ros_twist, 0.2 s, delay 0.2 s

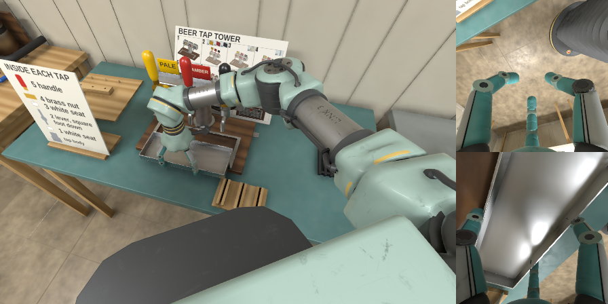R 531 -15 43, -2 -1 -100, -82 57 1, 130, tips 0 -87 144, 58 37 150, -52 36 148. L 376 359 389, 0 0 -100, -47 -88 1, 50, tips 0 33 147, 28 -17 146, -28 -17 147. Base. Head -19 54. Camera 96 -21 652, 55 -19 -81, -33 -95 0

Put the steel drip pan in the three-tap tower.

right_twist: {linear: {x: 0.000, y: 0.000, z: 0.000}, angular: {x: 0.00, y: 0.00, z: 0.00}}
right_gripper: {position: 0.134}
right_thumb: {thumb_x: 0.003, thumb_y: -0.036, thumb_z: -0.015}
right_index: {index_x: 0.010, index_y: 0.017, index_z: -0.003}
right_middle: {middle_x: -0.020, middle_y: 0.023, middle_z: -0.003}
left_twist: {linear: {x: 0.000, y: 0.000, z: 0.000}, angular: {x: 0.00, y: 0.00, z: 0.00}}
left_gripper: {position: 0.050}
left_thumb: {thumb_x: 0.000, thumb_y: 0.000, thumb_z: 0.000}
left_index: {index_x: 0.000, index_y: 0.000, index_z: 0.000}
left_middle: {middle_x: 0.000, middle_y: 0.000, middle_z: 0.000}
cmd_vel: {linear: {x: 0.000, y: 0.000}, angular: {z: 0.00}}
head: {pan: 0.00, tilt: 0.00}
